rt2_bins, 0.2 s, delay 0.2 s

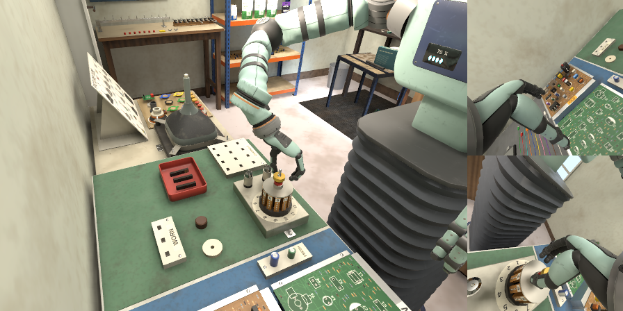R 370 -117 129, 0 0 -100, -57 82 0, 33, tips 12 16 104, 20 61 105, 5 61 105. L 396 243 317, 0 0 -100, -100 0 0, 81, tips 13 10 103, 18 -89 104, 3 -90 105. Base. Camera 715 301 562, -36 -72 -59, -90 43 2

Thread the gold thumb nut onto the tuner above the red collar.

0 142 138 128 128 128 128 156 128 128 128 128 128 128 128 128 128 128 128 128 128 128 128 0 128 128 128 128 128 128 128 128 128 128 128 128
